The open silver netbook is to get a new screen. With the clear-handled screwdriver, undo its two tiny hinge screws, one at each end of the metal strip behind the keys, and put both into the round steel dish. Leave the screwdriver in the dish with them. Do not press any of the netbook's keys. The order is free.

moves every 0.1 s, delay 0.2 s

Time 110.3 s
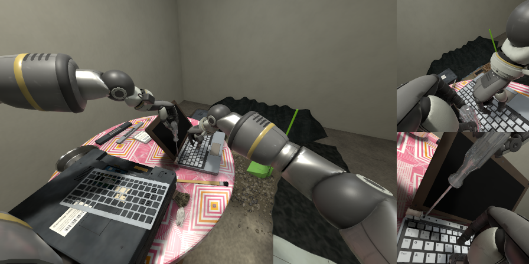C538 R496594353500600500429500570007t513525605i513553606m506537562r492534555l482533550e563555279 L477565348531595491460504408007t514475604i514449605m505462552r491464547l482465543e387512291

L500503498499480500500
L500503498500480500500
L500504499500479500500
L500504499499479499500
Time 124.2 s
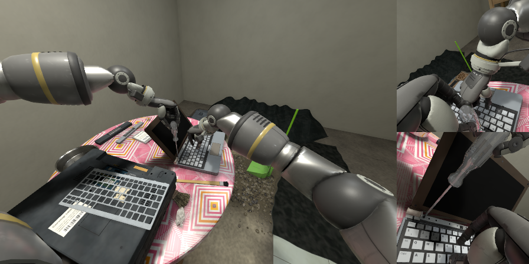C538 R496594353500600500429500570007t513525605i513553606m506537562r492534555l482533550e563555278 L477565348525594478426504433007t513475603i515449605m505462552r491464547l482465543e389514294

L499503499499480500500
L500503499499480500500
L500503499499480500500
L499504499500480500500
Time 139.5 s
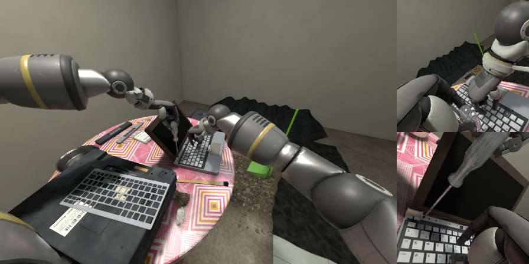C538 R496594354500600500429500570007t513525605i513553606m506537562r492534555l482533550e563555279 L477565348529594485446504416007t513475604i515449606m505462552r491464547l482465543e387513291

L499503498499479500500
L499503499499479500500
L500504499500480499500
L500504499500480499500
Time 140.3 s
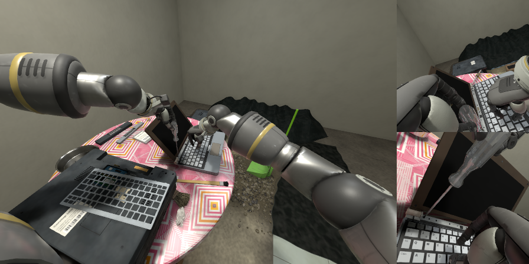C538 R496594354500600500429500570007t513525605i513553606m506537562r492534555l482533550e563555279 L477565348532595504502504400007t513475604i515449606m505462552r491464547l482465543e390509294

L500503498499480500500
L500503498499479500500
L501504499500479500500
L501504499500480500500
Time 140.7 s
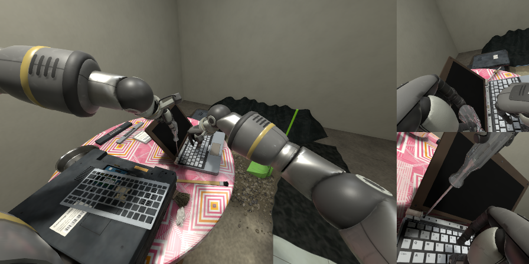C538 R496594354500600500429500570007t513525605i513553606m506537562r492534555l482533550e563555279 L477565348529595513531504405007t513475604i515449606m505462552r491464547l482465543e397503299

L500503498499480499500
L500504498499480499500
L501504499500480500500
L501504499500480500500
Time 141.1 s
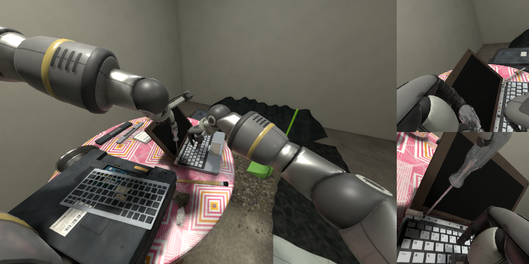C538 R496594354500600500429500570007t513525605i513553606m506537562r492534555l482533550e563555279 L477565348525594522557504418007t513475604i515449606m505462552r491464547l482465543e406498304

L501504499499480500500
L500504499499479500500
L501504499500479500500
L501504499500480500500
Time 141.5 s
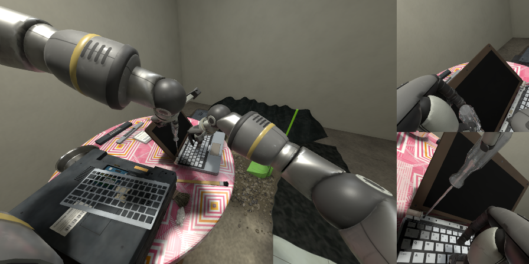C538 R496594354500600500429500570007t513525605i513553606m506537562r492534555l482533550e563555279 L477565347517594528578504438007t513475604i515449606m505462552r491464547l482465543e417495308

L501504499499480500500
L501504499499480500500
L501504500499480499500
L500504500500485499500
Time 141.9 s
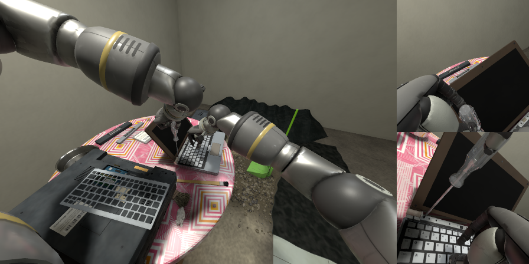C538 R496594354500600500429500570007t513525605i513553606m506537562r492534555l482533550e563555279 L477565347508595532593504463007t513475604i515449606m505462552r491464547l482465543e426493312

L499504500500493500500
hold
L500504500
Le492519506
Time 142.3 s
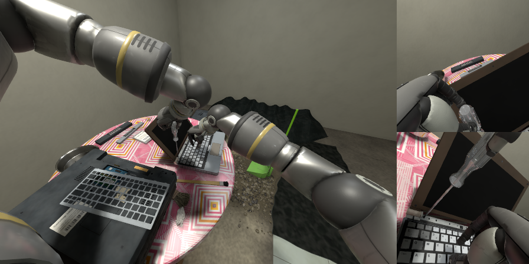C538 R496594354500600500429500570007t513525605i513553606m506537562r492534555l482533550e563555279 L477565347504594533597504475007t513475604i515449606m505462552r491464547l482465543e429493313

Le489526508
hold
hold
R501500500
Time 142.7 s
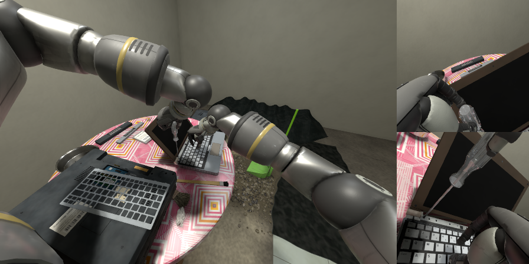C538 R496594353500600500429500570007t513525605i513553606m506537562r492534555l482533550e563555278 L477565347504594532597504475007t513475604i515449606m505462552r491464547l482465543e426499314

hold
hold
hold
hold
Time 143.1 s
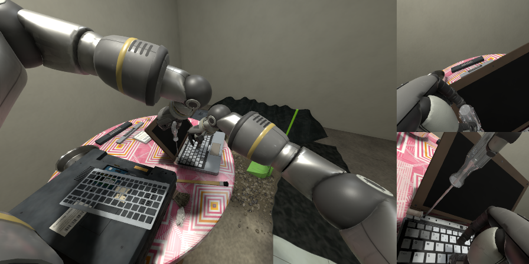C538 R496594353500600500429500570007t513525605i513553606m506537562r492534555l482533550e563555279 L477565347504594533597504475007t513475604i515449606m505462552r491464547l482465543e426499314

hold
hold
hold
L500503500
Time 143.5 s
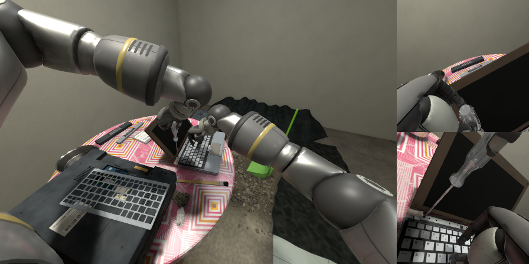C538 R496594353500600500429500570007t513525605i513553606m506537562r492534555l482533550e563555279 L477565347504594533597504475007t513475604i515449606m505462552r491464547l482465543e426499315

L500502500
L499502501499505500500
L499501501499513499500
L499501500500518499500
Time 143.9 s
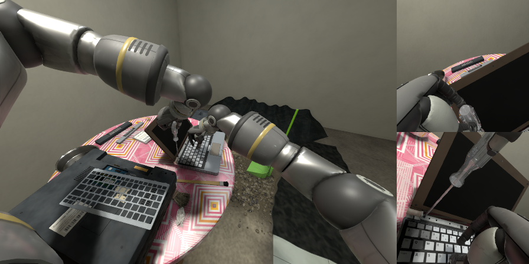C538 R496594353500600500429500570007t513525605i513553606m506537562r492534555l482533550e563555278 L477565347505595532596504472007t513475604i515449606m505462552r491464547l482465543e425499314

L499501500500519500500
L499501501500518499500t502483494
L499501501500518499500
L499501500500519499500t499483495
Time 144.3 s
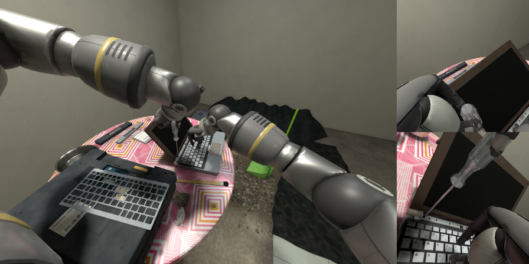C538 R496594353500600500429500570007t513525605i513553606m506537562r492534555l482533550e563555278 L477565347514595529584504447007t520475604i514450605m505462552r491464547l482465543e417499311

L500501500500519500500
L499501501500519500500t498483495
L500501501500519499500
L499502501500518499500
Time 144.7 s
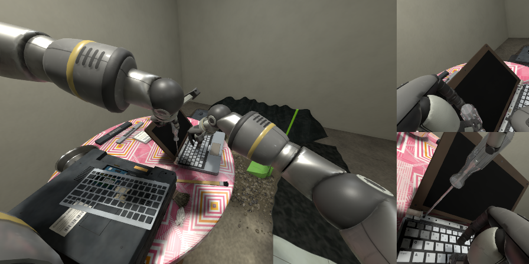C538 R496594353500600500429500570007t513525605i513553606m506537562r492534555l482533550e563555278 L477565347522595524565504424007t519476605i514450605m505462552r491464547l482465543e408502306

L499502501500518500500
L500501501499519500500t498483494
L500501501499519500500
L499502501500519499500
